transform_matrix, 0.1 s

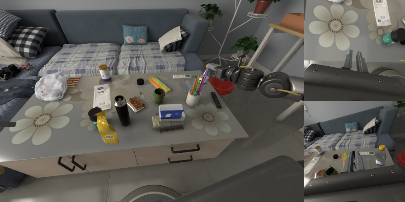R 595 -503 770, 98 6 -21, 6 -100 0, 8. L 560 447 685, 47 -18 -87, -35 -94 0, 14. Base. Camera 127 -24 1098, 67 -21 -71, -30 -95 0
right matrix: 0.211 0.061 0.976 0.595 0.012 -0.998 0.059 -0.503 0.977 -0.001 -0.211 0.770; gripper: 0.008
left matrix: 0.812 -0.349 0.469 0.560 -0.301 -0.937 -0.178 0.447 0.501 0.003 -0.865 0.685; gripper: 0.014
base: 0.000 0.000 0.000

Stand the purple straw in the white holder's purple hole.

right matrix: 0.203 0.069 0.977 0.597 0.016 -0.998 0.067 -0.503 0.979 0.002 -0.203 0.761; gripper: 0.009
